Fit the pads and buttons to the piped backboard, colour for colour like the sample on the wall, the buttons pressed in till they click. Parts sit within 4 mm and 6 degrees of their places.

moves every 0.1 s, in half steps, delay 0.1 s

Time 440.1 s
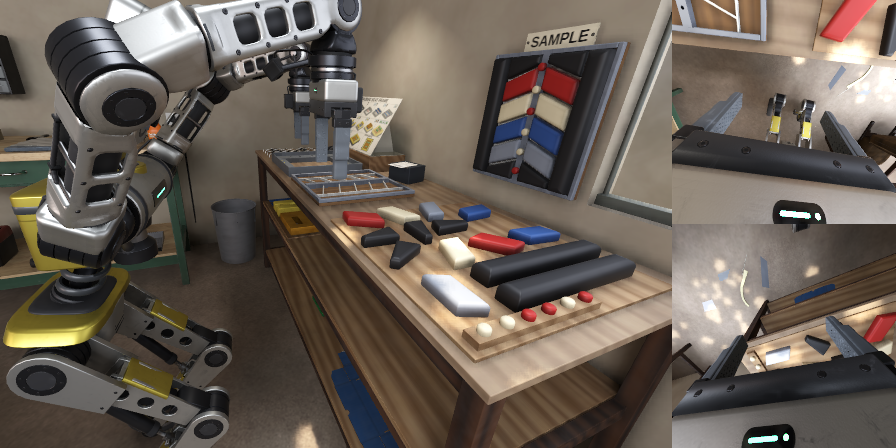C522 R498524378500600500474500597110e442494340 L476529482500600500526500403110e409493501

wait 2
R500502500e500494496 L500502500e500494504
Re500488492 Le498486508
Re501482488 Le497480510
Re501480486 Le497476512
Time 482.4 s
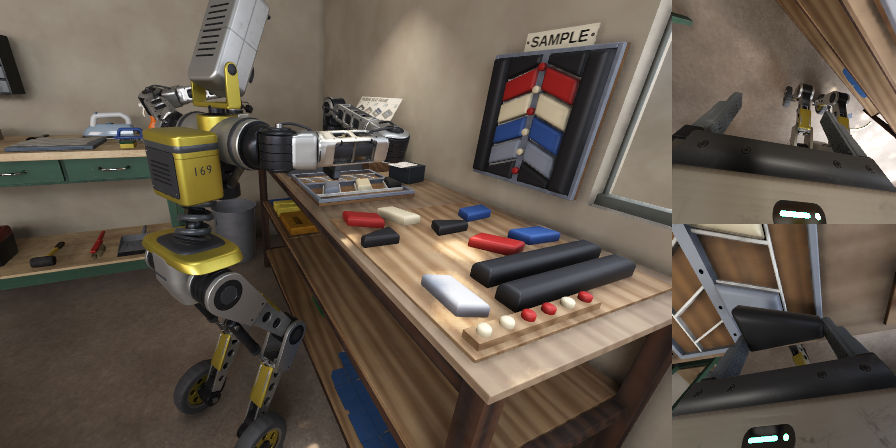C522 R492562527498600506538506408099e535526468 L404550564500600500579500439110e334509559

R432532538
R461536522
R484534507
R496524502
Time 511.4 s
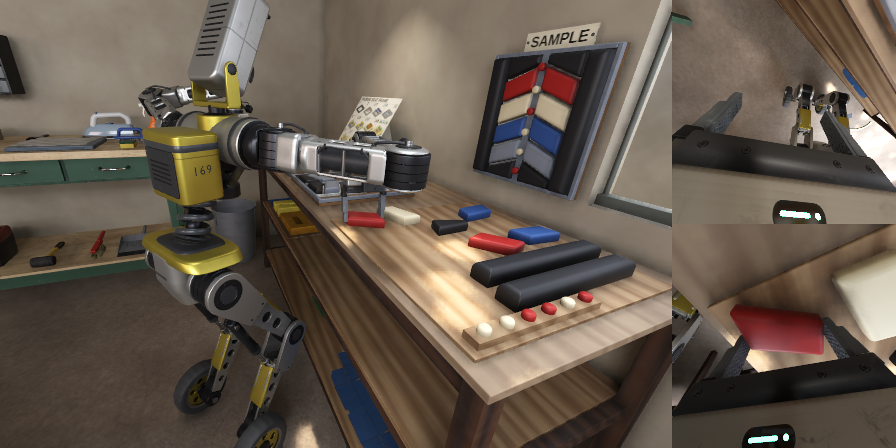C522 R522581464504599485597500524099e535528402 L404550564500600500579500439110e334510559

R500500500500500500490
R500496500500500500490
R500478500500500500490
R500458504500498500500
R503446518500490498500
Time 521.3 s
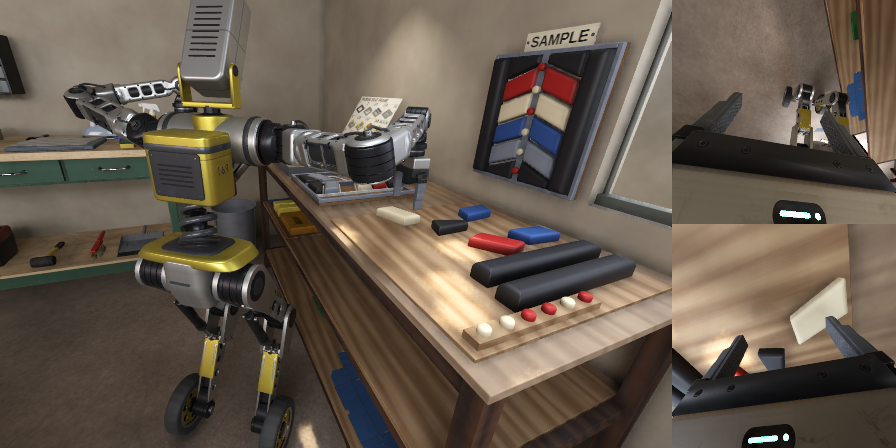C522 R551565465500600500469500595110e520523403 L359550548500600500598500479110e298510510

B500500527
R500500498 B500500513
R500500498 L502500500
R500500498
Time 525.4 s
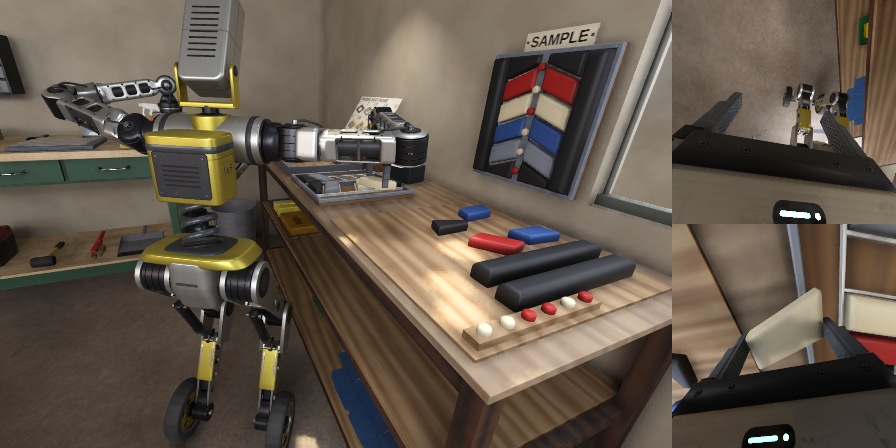C522 R535567520501600496462504592099e547526452 L354550544500600500599500486110e295509504

R468498602500500498500
R468498602
R468500602498500500500
R470500602e479504609
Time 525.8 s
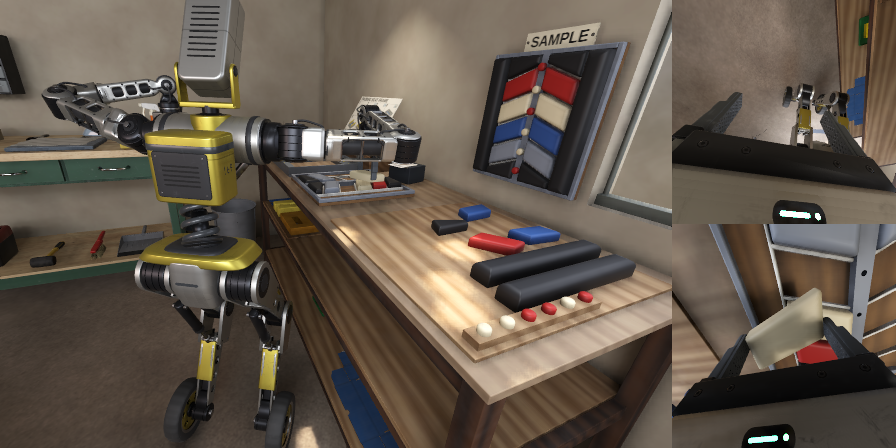C522 R528567545501600495462505592099e546529477 L354550544500600500599500486110e295509504

R470498600500498498500
R468496600500498498500
R468498602500500498500
R470502598500500498500
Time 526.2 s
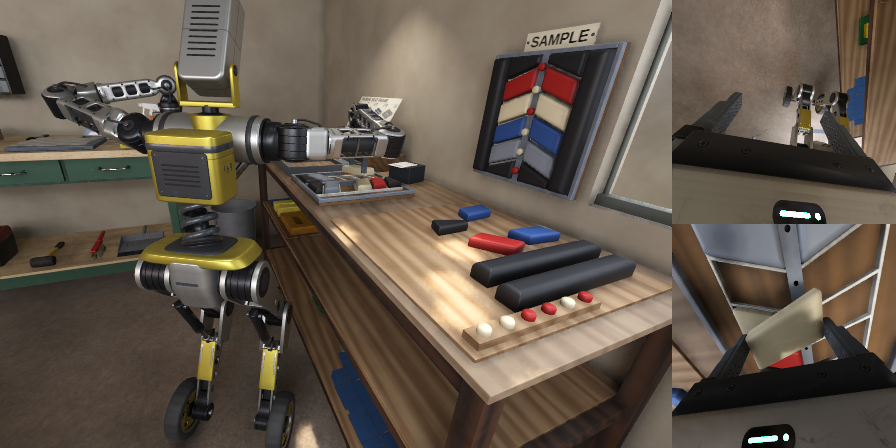C522 R521567567502600494462507592099e538529500 L354550544500600500599500486110e295509504

R475504587500500498500
R482508567
R489518543
R495518522
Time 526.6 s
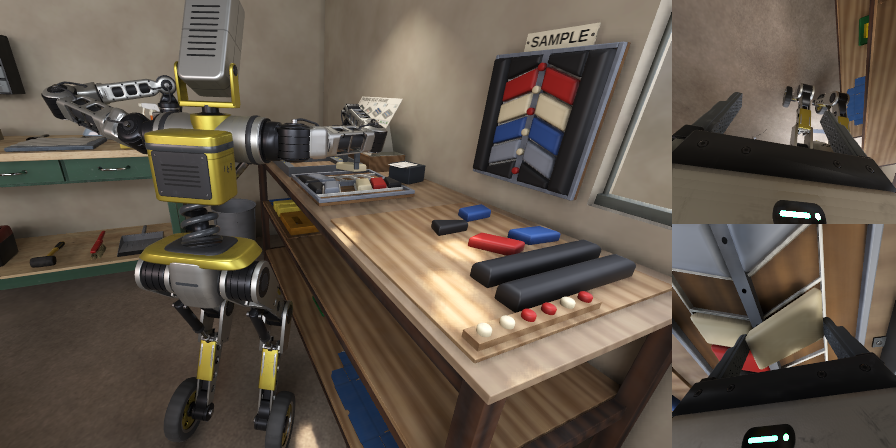C522 R517569579503600493462507592099e529529514 L354550544500600500599500486110e295509504

R500514508500500500500
hold
hold
hold
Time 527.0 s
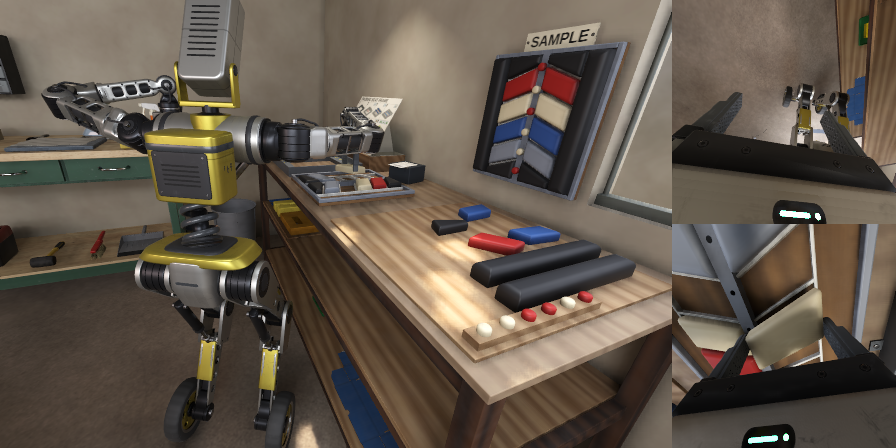C522 R517571580503600493462507592099e528529514 L354550544500600500599500486110e295509504

hold
R502512500
R502524500
R502532500
R500530500
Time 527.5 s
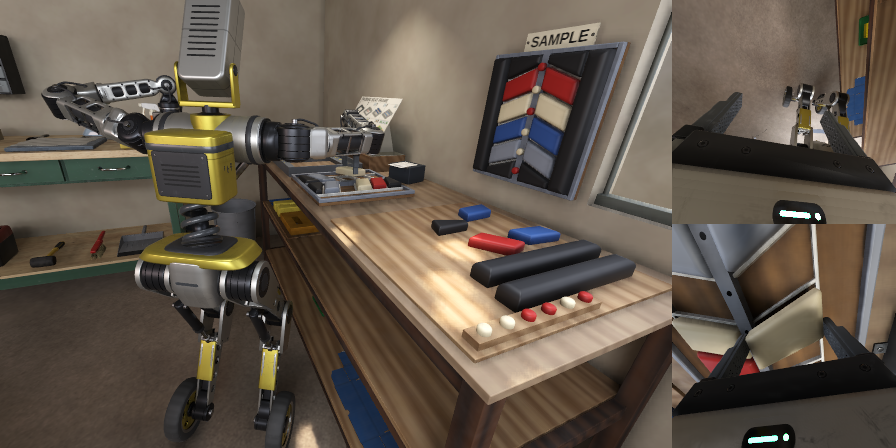C522 R517575580503600493462507592099e528531514 L354550544500600500599500486110e295509504

R500524500
R500516500
R500510500
hold
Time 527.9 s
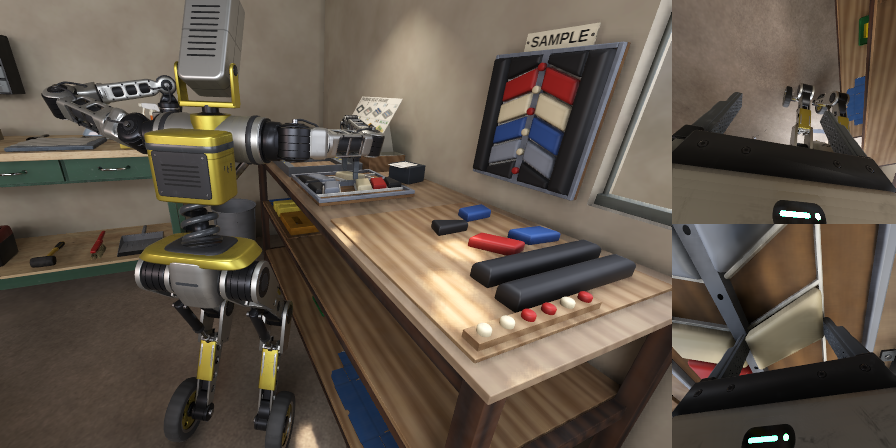C522 R517579580503600493462507592099e528533514 L354550544500600500599500486110e295509504

hold
R500500500500500500511
hold
R500498500
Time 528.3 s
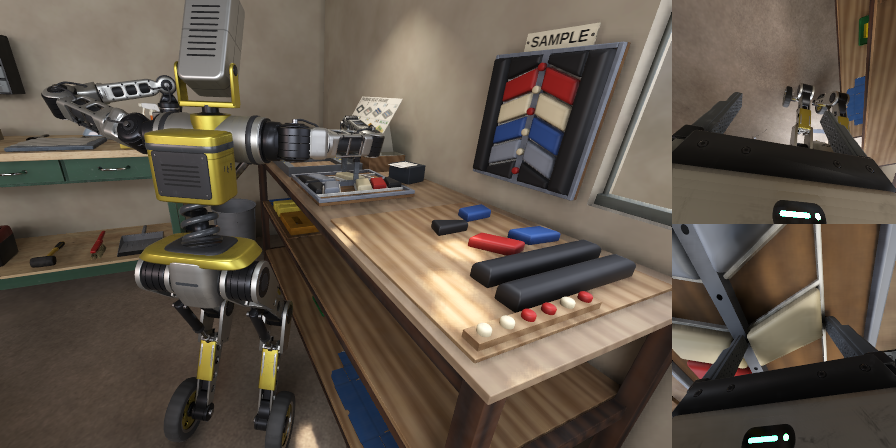C522 R517579580503600493462507592110e528533514 L354550544500600500599500486110e295509504

R500492500
R500474498
R502458492500502500500
R516456469500514502500
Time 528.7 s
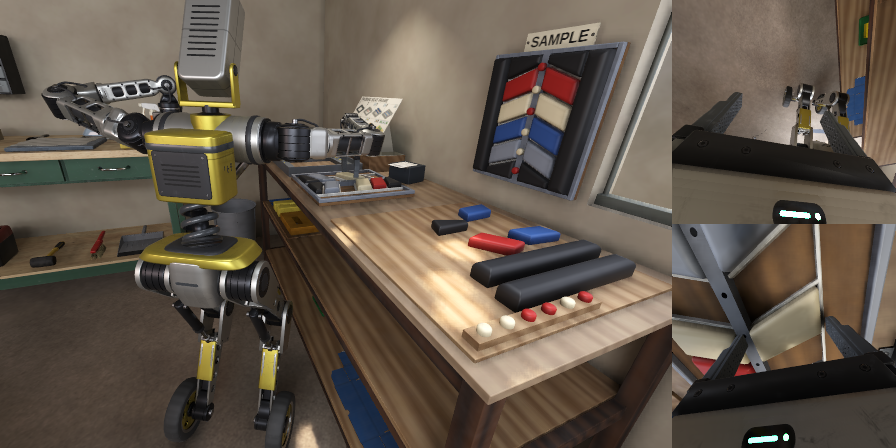C522 R517574580503600493462507592110e529531513 L354550544500600500599500486110e295509504

R532464442500526504500
R541480424500534506500
R543494418500536506500
R543500418500536506500
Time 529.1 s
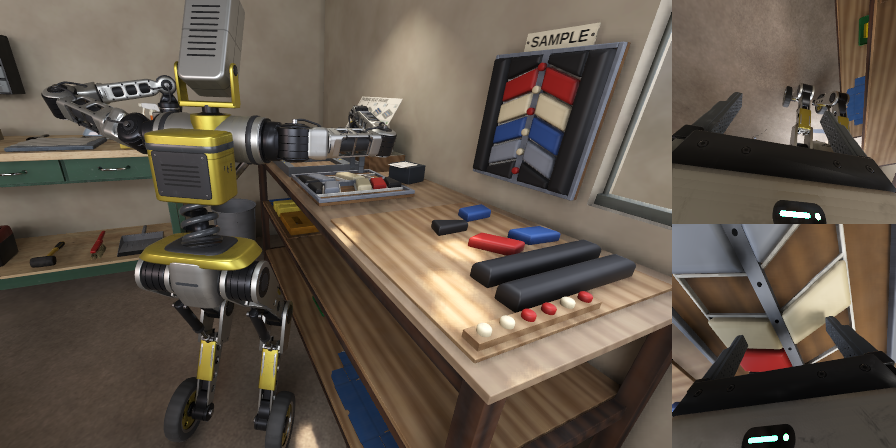C522 R526569563497600494487506599110e539530499 L354550544500600500599500486110e295509504

R543500418500536508500
R543502418500536508500
R543502418502538506500
R543500418502538504500
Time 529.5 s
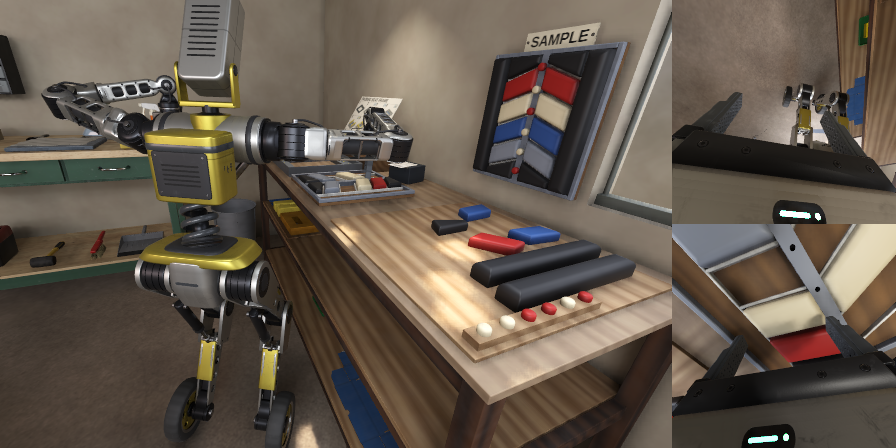C522 R536569545491600497515505599110e546530479 L354550544500600500599500486110e295509504

R543500418502536506500
R543500420502536506500
R545500421502536506500
R545500421504536504500
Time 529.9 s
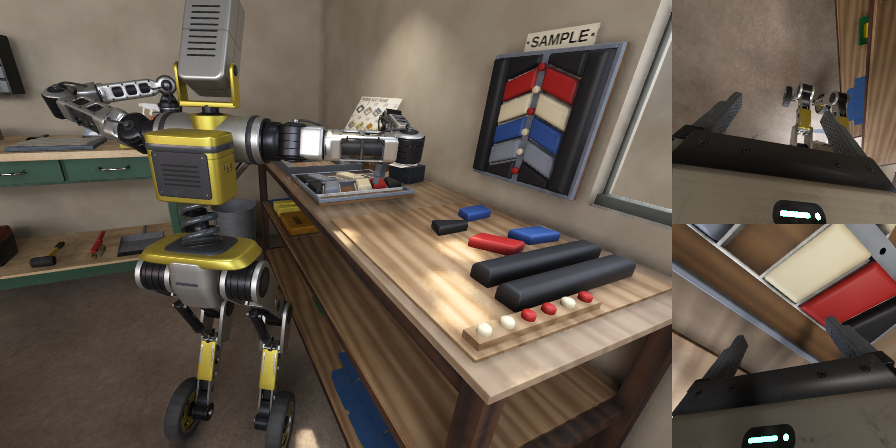C522 R544569530487599501538504592110e547526458 L354550544500600500599500486110e295509504

R545500419504536504500e486482407
R545500421504536504500e479486413
R545500421504536504500e475490418
R545500421504536504500
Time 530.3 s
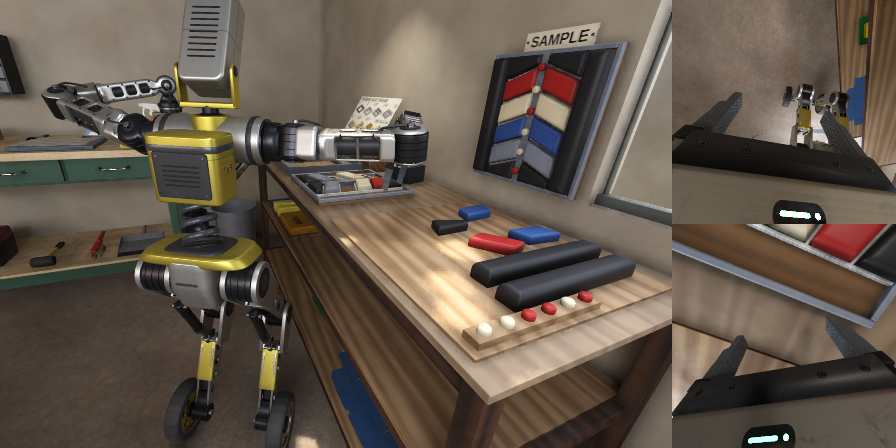C522 R554569512485599508562503579110e543523438 L354550544500600500599500486110e295509504

R545500421504536504500
R545500421504536502500
R547500421506536502500
R547500419506538502500e463500444
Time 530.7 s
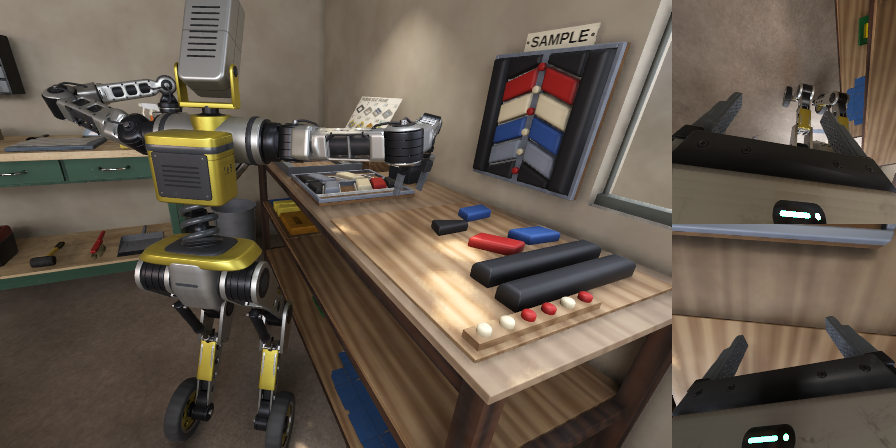C522 R563569495486598516581502559110e535520423 L354550544500600500599500486110e295509504

R547500421504538500500
R547502421504536500500
R547500421506536500500
R547500421506536500500
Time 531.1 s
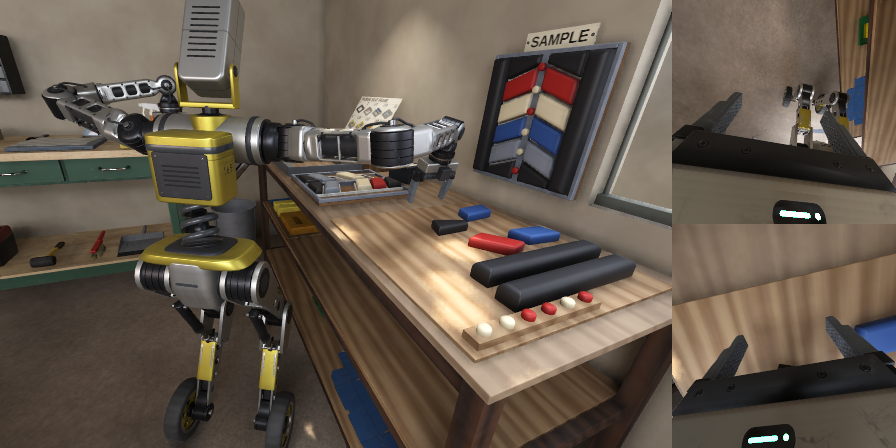C522 R575569475492597525595500531110e528520414 L354550544500600500599500486110e295509504

R545502421504536500500e472508470
R542504428504532500500
R536508440504526500500
R524514459502518498500
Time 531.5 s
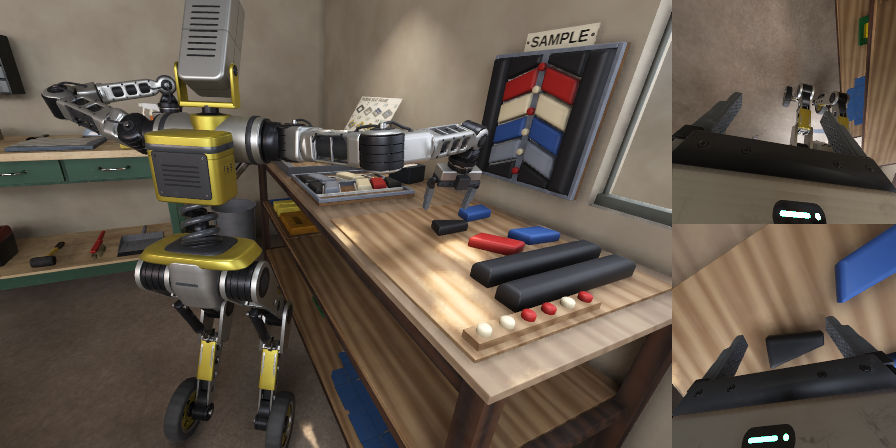C522 R583570462496596529599500511110e523521409 L354550544500600500599500486110e295509504

R513518479500510498500
R504514492
hold
R500500500500500500500
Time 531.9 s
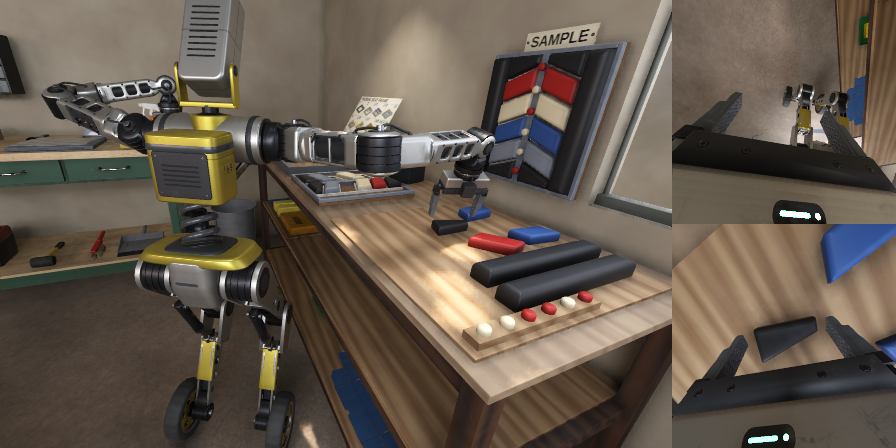C522 R584573459498596529600500506110e522522408 L354550544500600500599500486110e295509504

hold
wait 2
R500514502
R500528504
R500532502
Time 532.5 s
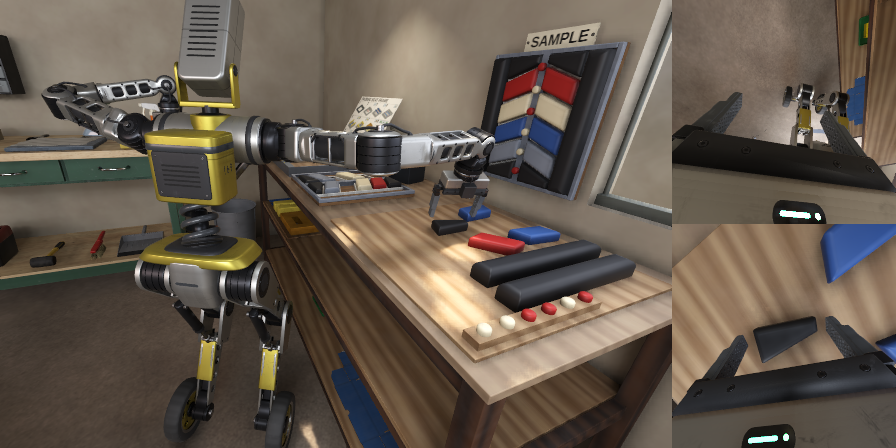C522 R584575459498596529600500506110e522523408 L354550544500600500599500486110e295509504

R500530500
R498520500502502500500
R500510500
R500504500500500500500
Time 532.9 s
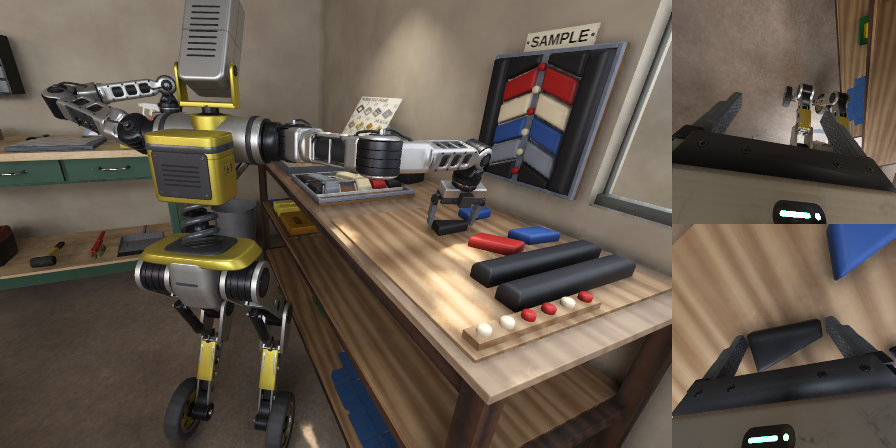C522 R584580459499595530600500506110e522524408 L354550544500600500599500486110e295509504

R500502500
hold
hold
R500500500500500500460
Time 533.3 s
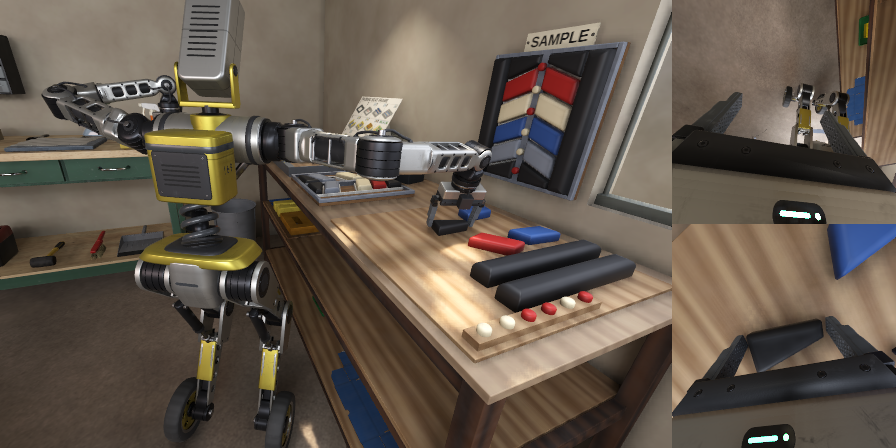C522 R584581459498596530600500506110e522524408 L354550544500600500599500486110e295509504

R500500500500500500460
R500500500500500500460
R500500500500500500490
R500496500500500500490
R500478500500500500490
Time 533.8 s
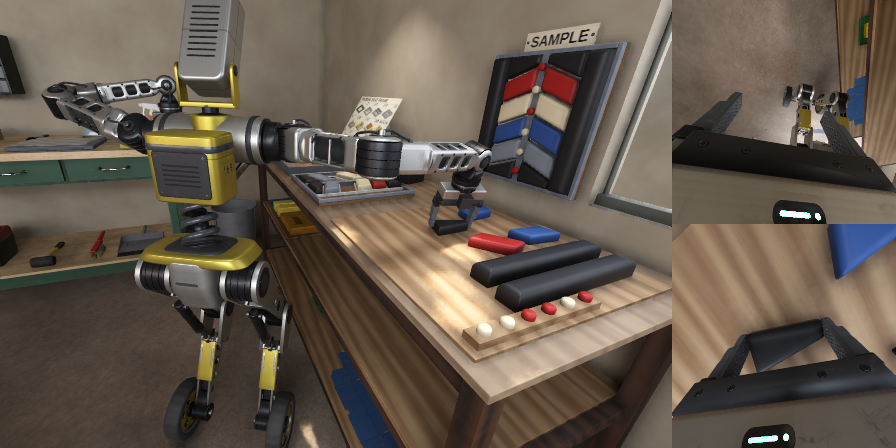C522 R584581459498596530600500506099e522524408 L354550544500600500599500486110e295509504

R500458504500502500500e500494500
R495444522500506500500
R487442545500510500500
R482460571500518500500
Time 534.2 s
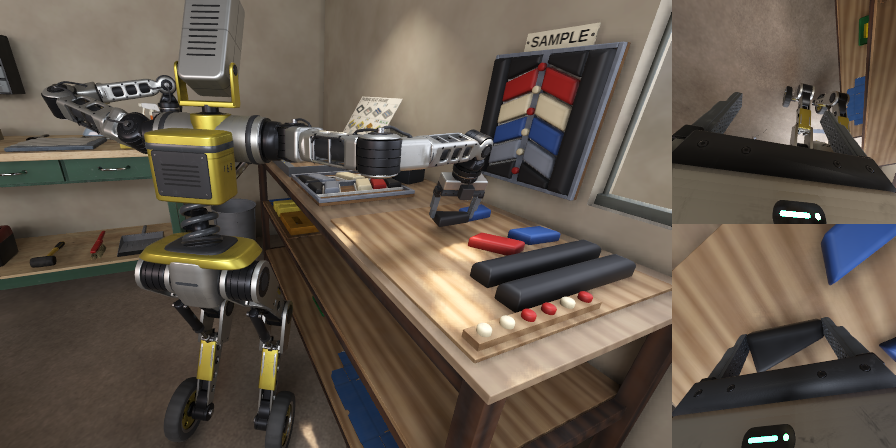C522 R584571462500595530600499503099e523521408 L354550544500600500599500486110e295509504

R476480591500524500500
R476492599500526498500
R476496601500526498500e528490532
R474498601500526498500e534494540
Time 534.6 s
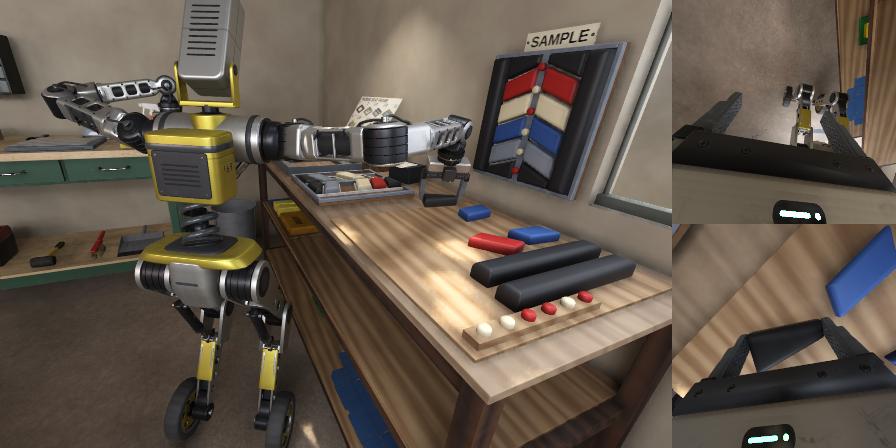C522 R579567482506596529599499485099e528517414 L354550544500600500599500486110e295509504

R474500601500526498500e537496546
R474500601500526498500e541500555
R474500599500526498500
R474500599500526500500
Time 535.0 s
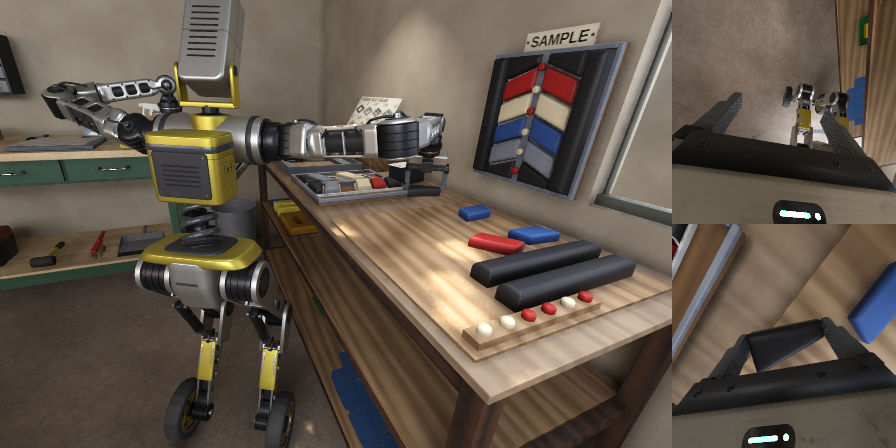C522 R572567506513596526593497464099e537517426 L354550544500600500599500486110e295509504

R474498599500526500500
R476498599500526498500
R476500599500526498500
R474500599500526498500
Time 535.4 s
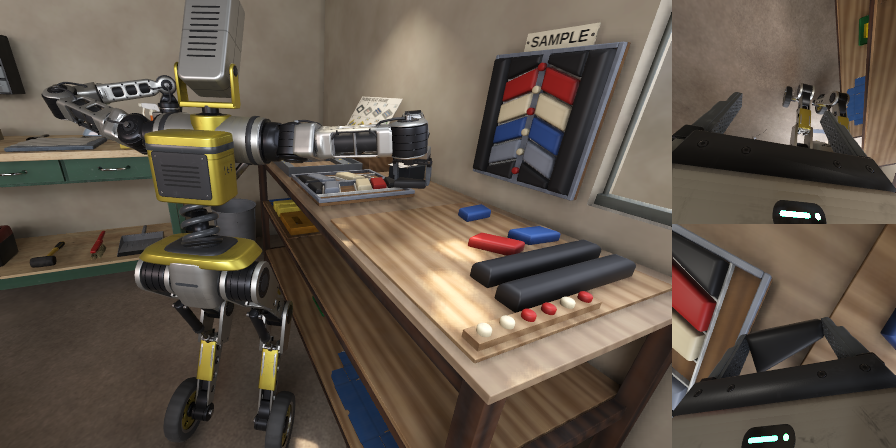C522 R568567525518596523586496449099e545521445 L354550544500600500599500486110e295509504

R474498599500526498500
R474498599500526498500
R474498599500526498500
R474498599500526498500e489530618
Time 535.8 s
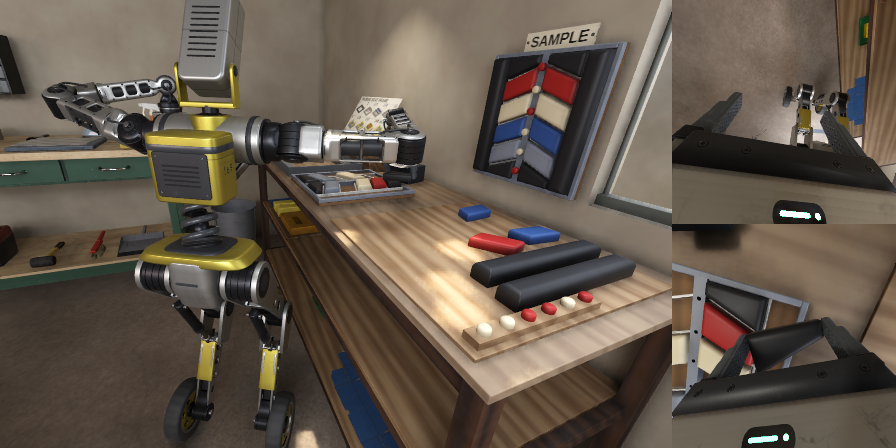C522 R561566549523596518572495431099e547531469 L354550544500600500599500486110e295509504

R474500599500526498500e479516615
R474500599498526498500e467512616
R472498598498526498500
R472500598500526498500
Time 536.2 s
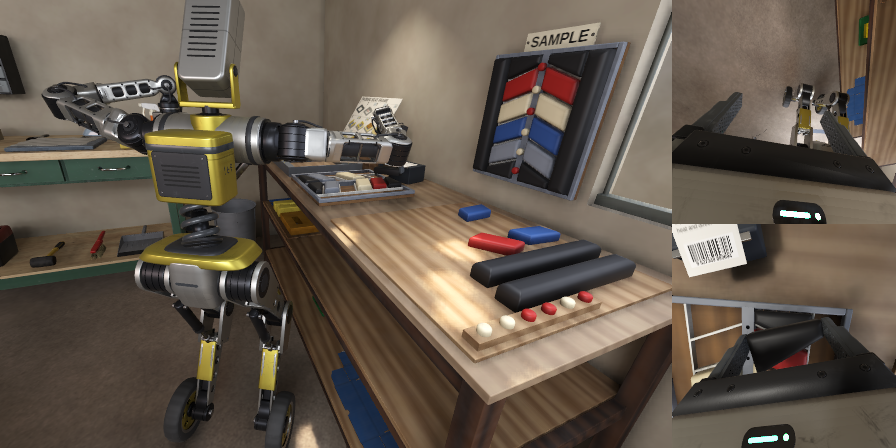C522 R556566568527596512559494420099e540533495 L354550544500600500599500486110e295509504

R474500597500524498500
R477502589500522498500
R479506577500520498500
R487514553500514498500
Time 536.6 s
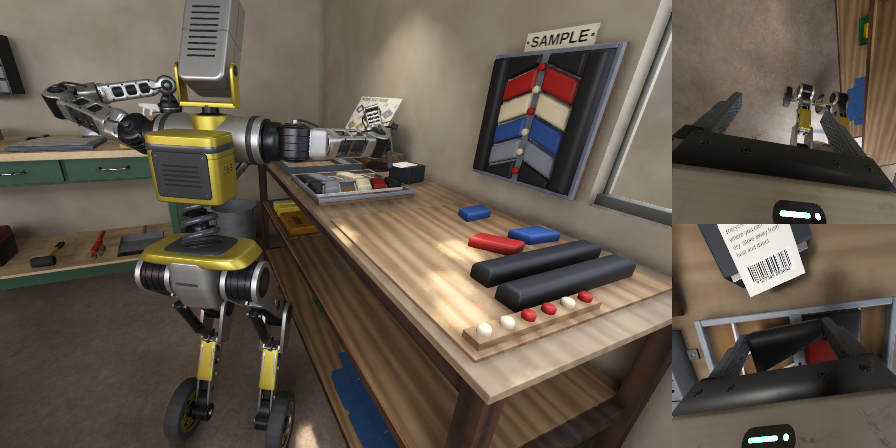C522 R550567590529595506542492409099e525530517 L354550544500600500599500486110e295509504

R494520530
R499518512502502500500
R502512504
hold
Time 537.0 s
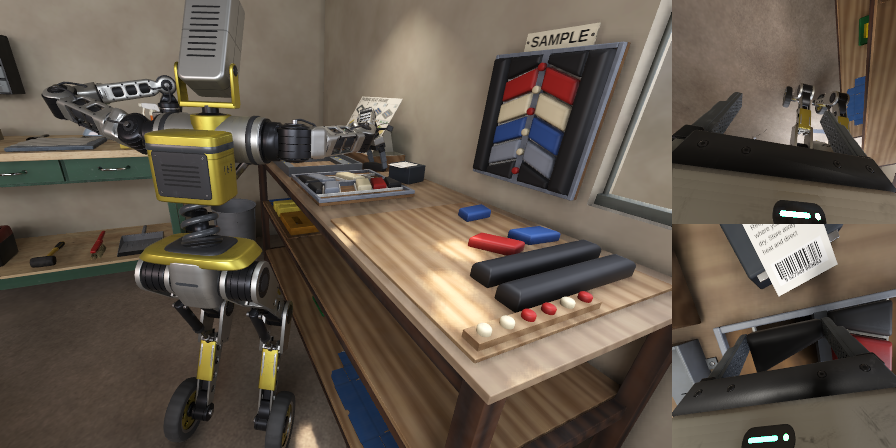C522 R549570594530595505539493408099e521530521 L354550544500600500599500486110e295509504

hold
hold
R500512500
R502524500
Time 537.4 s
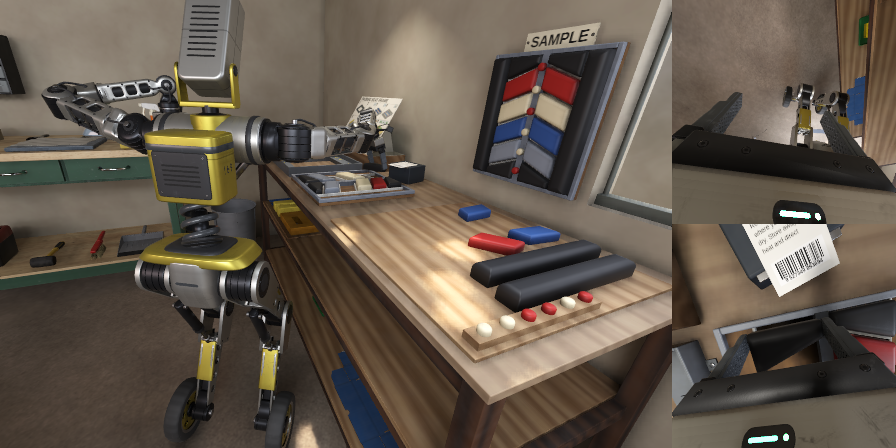C522 R549572594530595505539493408099e521531521 L354550544500600500599500486110e295509504

R502530500
R502530500
R500524500
R500518500
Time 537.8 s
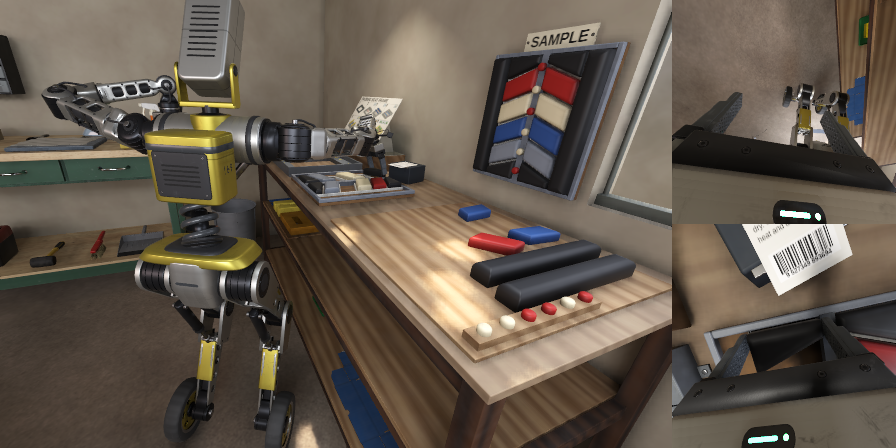C522 R549577594530595505539493408099e521534521 L354550544500600500599500486110e295509504

R500510500
hold
hold
R500500500500500500511
hold
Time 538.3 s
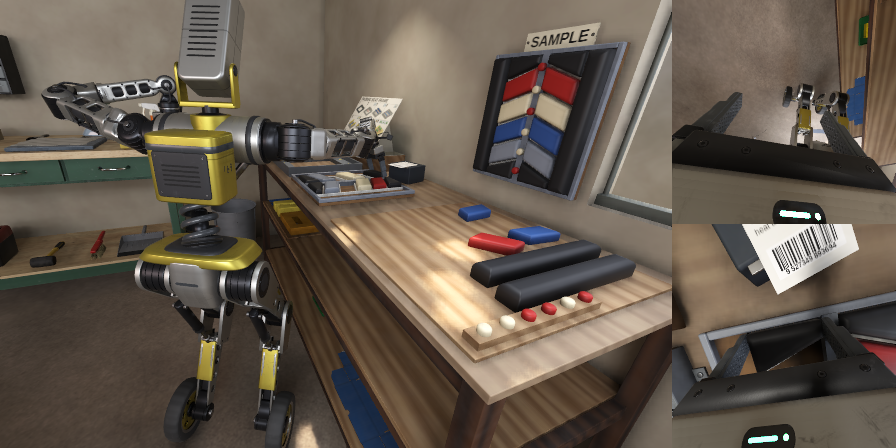C522 R550578594530595505539492408099e521534521 L354550544500600500599500486110e295509504

R500498500
R500492500
R500474500
R502456498
